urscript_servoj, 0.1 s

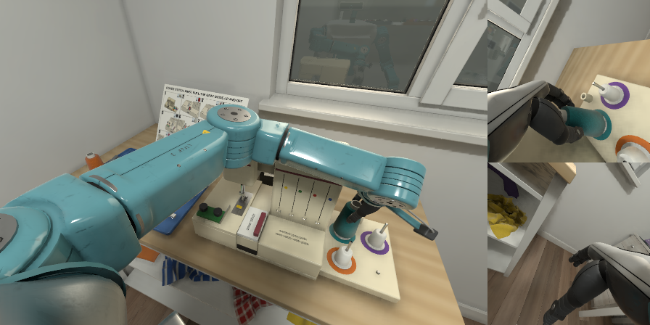R joints -23 38 1 114 20 -43 20, 341 -361 678, 0 0 -100, 100 0 0, 96, tips 15 -12 123, 21 106 124, 4 106 125. L joints 97 16 -97 87 49 -86 76, 592 87 923, -2 23 -97, -100 -10 0, 37, tips 15 -21 124, 24 -73 125, 7 -73 125. Torso joints 271. Base. Head 43 37. Camera 146 59 1341, 59 54 -60, 68 -74 0
servoj([-0.4060, 0.6570, 0.0217, 1.9943, 0.3550, -0.7488, 0.3521]) # right
rq_move(0) # right
set_thumb([0.015, -0.012, 0.123]) # right
set_index([0.021, 0.106, 0.124]) # right
set_middle([0.004, 0.106, 0.125]) # right
servoj([1.6883, 0.2827, -1.6934, 1.5137, 0.8600, -1.5024, 1.3259]) # left
rq_move(156) # left
set_thumb([0.015, -0.021, 0.124]) # left
set_index([0.024, -0.073, 0.125]) # left
set_middle([0.007, -0.073, 0.125]) # left
set_torso([0.271])
set_base([0.000, 0.000, 0.0000])
set_head([0.7435, 0.6436])

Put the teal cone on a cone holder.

servoj([-0.4059, 0.6571, 0.0212, 1.9933, 0.3551, -0.7479, 0.3519]) # right
servoj([1.6822, 0.2829, -1.6957, 1.5126, 0.8533, -1.4977, 1.3281]) # left
rq_move(194) # left
set_thumb([0.015, -0.026, 0.123]) # left
set_index([0.023, -0.070, 0.124]) # left
set_middle([0.007, -0.070, 0.124]) # left
